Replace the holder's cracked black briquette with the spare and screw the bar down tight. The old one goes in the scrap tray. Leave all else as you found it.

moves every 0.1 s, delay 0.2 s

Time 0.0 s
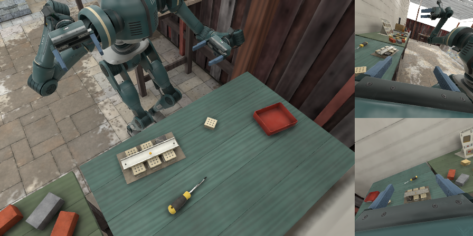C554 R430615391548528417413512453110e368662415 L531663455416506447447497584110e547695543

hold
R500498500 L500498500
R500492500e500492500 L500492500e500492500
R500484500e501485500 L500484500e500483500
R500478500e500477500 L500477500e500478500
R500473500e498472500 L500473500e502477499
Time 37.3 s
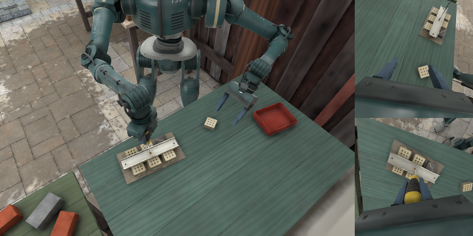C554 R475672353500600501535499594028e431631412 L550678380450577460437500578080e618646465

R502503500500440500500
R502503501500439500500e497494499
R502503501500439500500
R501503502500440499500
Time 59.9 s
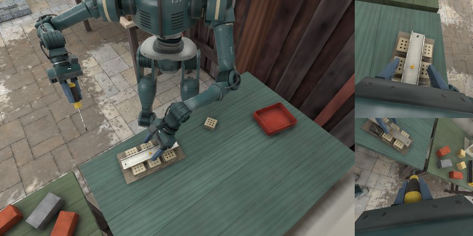C554 R408659389520579442459453422028e362642481 L472698354443578474458500591074e557668420

L500504500
hold
hold
hold
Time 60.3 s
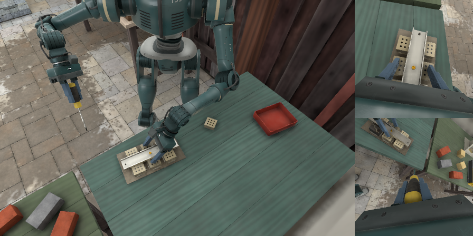C554 R408659389520579442459453422028e362642481 L472700354443578474458500591074e557668421

L500500500500499500460
L500500500500499500460
L500500500500500500460
L500500500500501500460
L500500500500500500460
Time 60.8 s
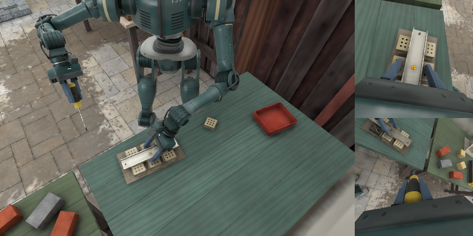C554 R408659389520579442459453422028e362642481 L472700354443578473457500590057e557668421

L500500500500500500460
L500500500500500500490
L500500500500500500490
L500498500500500500490
L500494500
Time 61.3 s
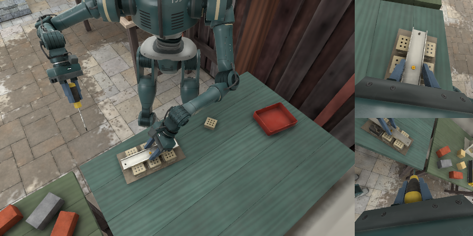C554 R408659389520579442459453422028e362642481 L472700354443578474458500591045e557668421

L500491500
L500489500
L500492500
L500494500
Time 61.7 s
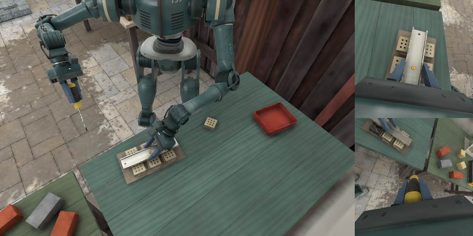C554 R408659388520579442459453422028e362642481 L472698354443578474458500591045e557667420

hold
hold
hold
L506491495e500499499
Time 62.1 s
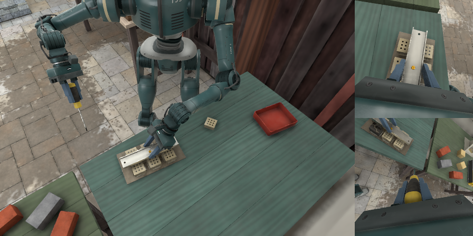C554 R408659388520579442459453422028e362642481 L472696354443578474458500591045e557667420

L512485488e503495496
L520488480
L527495474
L531498470499499501500
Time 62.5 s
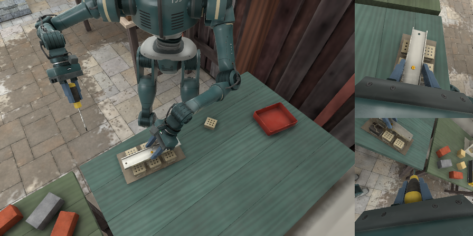C554 R408659389520579442459453422028e362642481 L475693351443578474458500591045e558666419

L531498470
L532499470
L529500471
L526506475
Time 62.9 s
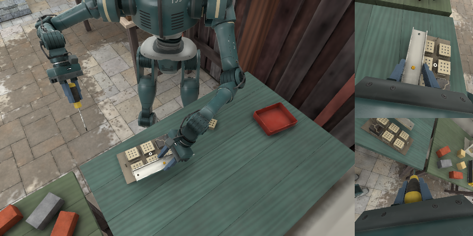C554 R408659388520579442459453422028e362642481 L490692336443577473458500591045e561660415

L521513480
L512521489
L504524496
L501521500
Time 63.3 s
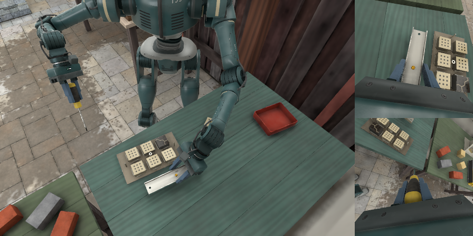C554 R408659388520579442459453422028e362642481 L498698327443577473458500591045e560657412

L501515500
L500510501
L500506501
L500502500
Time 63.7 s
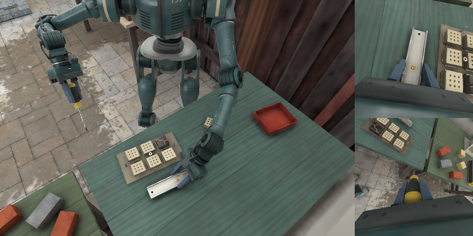C554 R408659388520579442459453422028e362642481 L498705327443578473458500591045e558658412

L500501500
hold
hold
hold
L500500500500500500514
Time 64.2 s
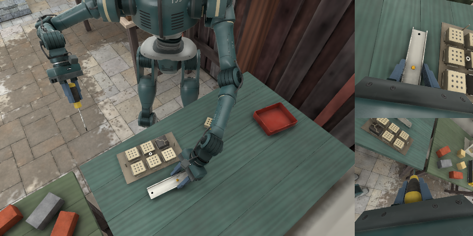C554 R408659388520579442459453422028e362642481 L498707327443578473458500591045e557658412

hold
hold
hold
L501497500
L500489500
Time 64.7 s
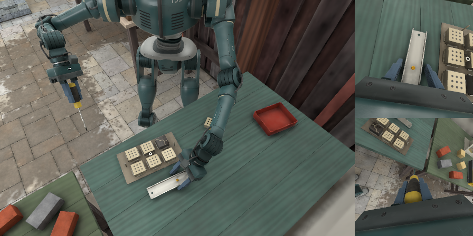C554 R408659389520579442459453422028e362642481 L498706327443578473458500591059e557658412

L500480502
L499474504
L495475514e512505506
L488480532e518516516
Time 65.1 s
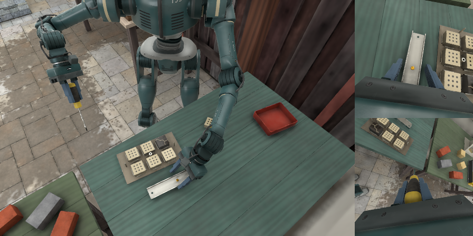C554 R408659389520579442459453422028e362642481 L498701328443578473458500591059e560657412

L483489548
L482494555
L481497556
L481498557
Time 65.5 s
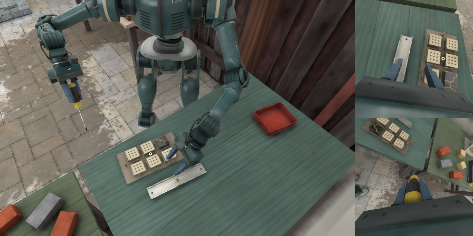C554 R408659389520579442459453422028e362642481 L494693340443578473457501590059e566663418

L483498550
L486498540e504512516
L491499525
L495500511501501501500
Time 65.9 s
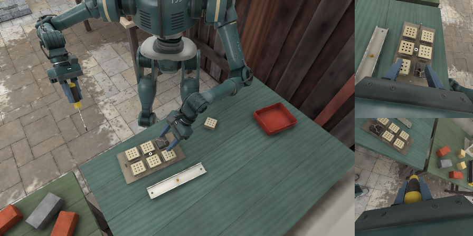C554 R408659389520579442459453422028e362642481 L487692363443577472457501590059e573669427

L499500503
L500500501
hold
hold
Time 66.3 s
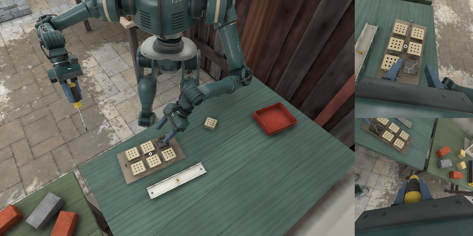C554 R408659389520579442459453422028e362642481 L485691369442577473457500590059e573672430

hold
L499505498
L497511497499500500500
L496517497
L497518498
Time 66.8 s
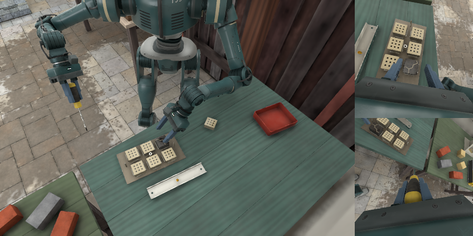C554 R408659389520579442459453422028e362642481 L485693369442577473457500591059e573672430

L499517498
L500514499500500499500
L500512500
L500510501
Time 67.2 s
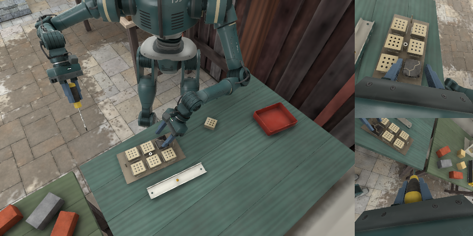C554 R408659389520579442459453422028e362642481 L484699368442577473458500591059e572673432

L500507500
L500503500
hold
L500500500
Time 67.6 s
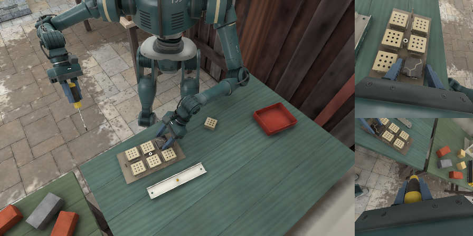C554 R408659389520579442459453422028e362642481 L484704368443577473458501591059e572674432

hold
hold
L500500500500500500495
hold
hold
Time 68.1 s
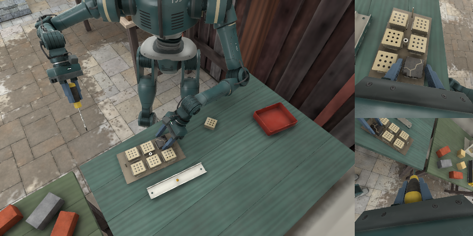C554 R408659389520579442459453422028e362642481 L484704368443577473458501591059e572674432

L500500500500500500495
hold
L500500500500500500495
hold
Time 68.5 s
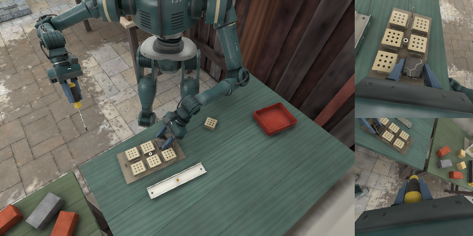C554 R408659389520579442459453422028e362642481 L484704368443578473458501591049e572674432

L500500500500500500495
hold
L500500500500500500495
L500498500
L500490500
L500480500
L500470500
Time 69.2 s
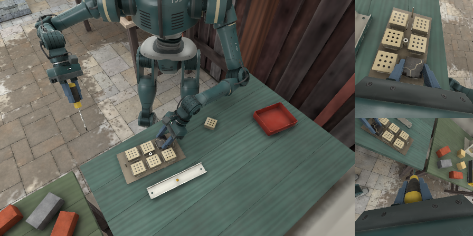C554 R408659388520579442459453422028e362642481 L484703368443578473458501591047e572674432

L505467501500499500500
L524473505500494500500
L545485510500490500500e534499521
L557495513500488501500
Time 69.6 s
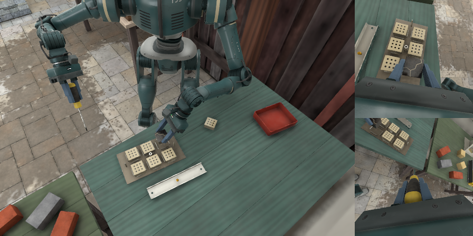C554 R408659388520579442459453422028e362642481 L488690369444578471454501589047e576671430

L561499513500486500500
L561500514500486500500
L562501514500486500500
L562501514500486500500
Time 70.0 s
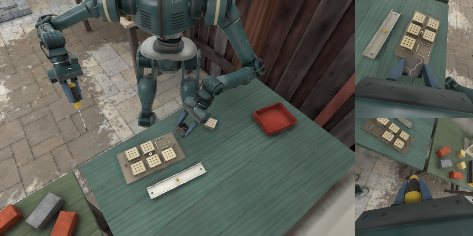C554 R408659388520579442459453422028e362642481 L510689374450577461440500580047e590670441

L562501514500486500500e540472543
L562500514500487500500e536466543
L561500513500487500500e534456540
L554500511500488499500e529452532
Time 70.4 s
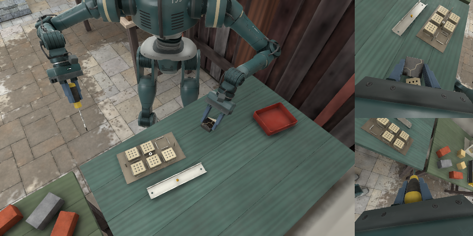C554 R408659388520579442459453422028e362642481 L537690379458577452425500566047e609660459

L547500510500489499500e516470531
L546501510500489500500e502497539
Re499496501 L554502512500488500500e495508547
L561502514500487500500
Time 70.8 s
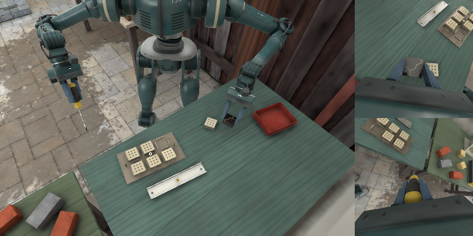C554 R408659388520579442459453422028e362642481 L560690384467577445414500552047e620643474

L564501514500486500500
L564502514500485500500
L564502514500485500500
L560502514501486500500e491502523
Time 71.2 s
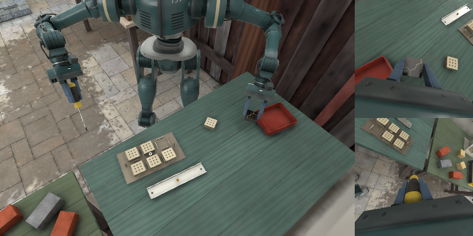C554 R408659388520579442459453422028e361641482 L589690390480577439405500532047e616647497

L548502511501489500500e493502515
L533502507500493499500e492508509
L517501504500496500500e491513504
L507500502500498500500e494510501
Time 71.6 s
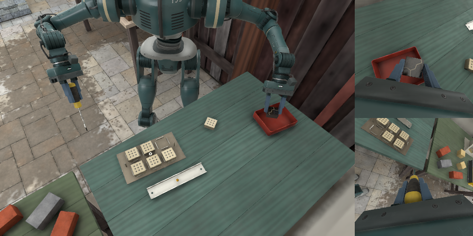C554 R408659388520579442459453422028e361641482 L609691395490577437401500516047e612649504

Le497505500
hold
hold
L504504500
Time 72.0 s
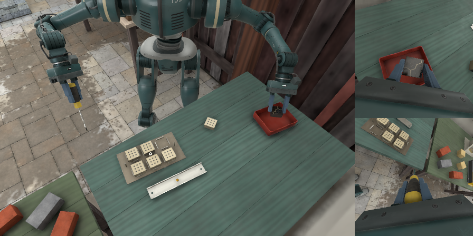C554 R408659389520579442459453422028e361641482 L611691395491577437401500515047e611651504

L508510499
L509515499
L507519500
L504520500
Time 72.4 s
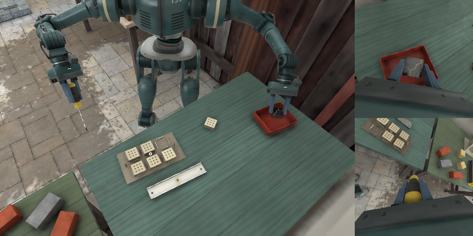C554 R408659389520579442459453422028e361641482 L613694395490577437401500515047e610652504

L501518500
L500511500
L500505501
hold
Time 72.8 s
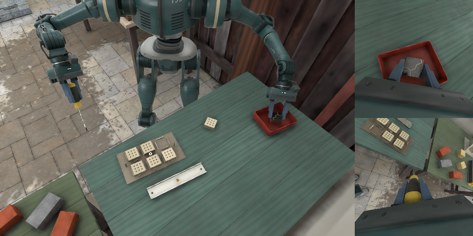C554 R408659388520579442459453422028e361641482 L615702395491577437401500515047e609654503

hold
L500499500
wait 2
L500500500
L500502500
L500503500
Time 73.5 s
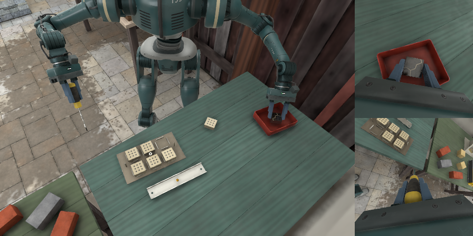C554 R408659389520579442459453422028e361641482 L615703395490577437401500515047e609654503

L500503500
L500502500
L500502500
L500503500
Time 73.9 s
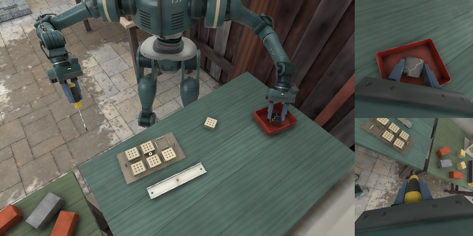C554 R408659389520579442459453422028e361641482 L614704395490577437401500515047e609655503

L501504500
L501503500
L500503500
L500500500
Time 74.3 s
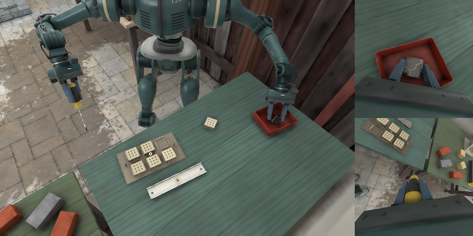C554 R408659389520579442459453422028e361641482 L615705395491577437401500515047e609655503

hold
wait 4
L499500501500500500511
hold
L500500500
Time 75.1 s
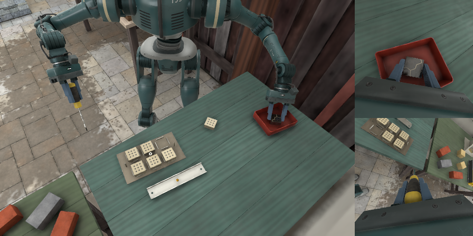C554 R408659389520579442459453422028e361641482 L615705395491577437401500515047e609655503

hold
L500498500
L500491500
L499483500
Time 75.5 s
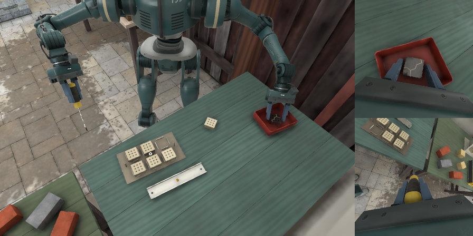C554 R408659389520579442459453422028e361641482 L615705395491577437401500515058e609655503

L499474500
L493470500500501500516
L476475501500503500500
L458484502501505500500
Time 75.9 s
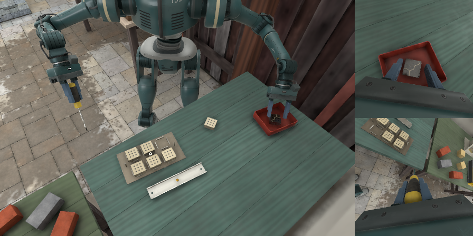C554 R408659388520579442459453422028e361641482 L615698395491577437401500515058e610653503

L445493503501507500500
L438499503500508500500
L435502503500508500500
L436501503501508500500e503505486
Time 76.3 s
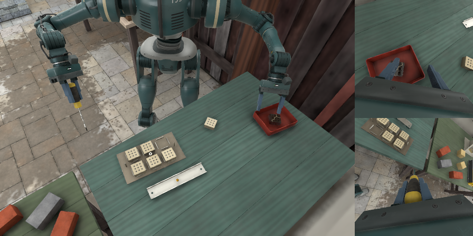C554 R408659389520579442459453422028e361641482 L599691396487578438402500521074e610652504

L437501503501508500500e504506480
L438502503501508500500
L437502503501508500500
L439503502501507500500
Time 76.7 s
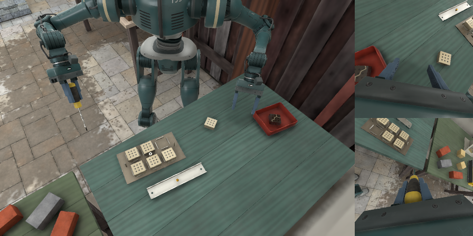C554 R408659389520579442459453422028e361641482 L568691397479578441406501534074e611657495

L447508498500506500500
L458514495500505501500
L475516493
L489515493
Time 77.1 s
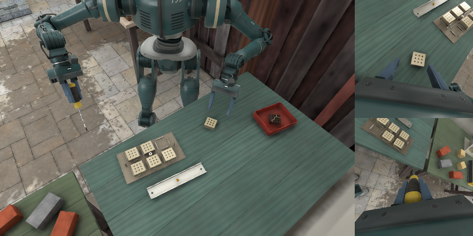C554 R408659389520579442459453422028e361641482 L546692397475578443409501542074e607664484

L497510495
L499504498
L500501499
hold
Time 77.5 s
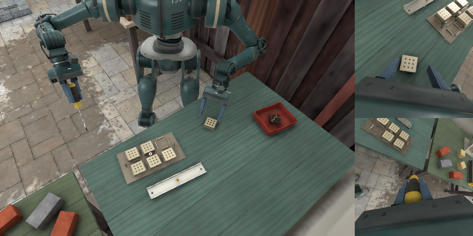C554 R408659388520579442459453422028e361641482 L538698394472578444410500544074e602670481

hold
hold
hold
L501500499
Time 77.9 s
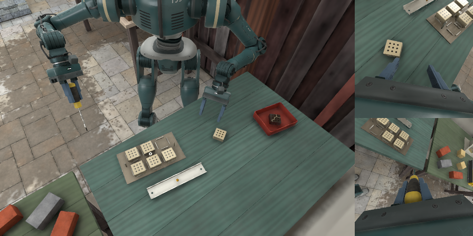C554 R408659389520579442459453422028e361641482 L538698394472578444410500544074e602670481

L504500494
L507500486
L511499479
L514499473500499500500
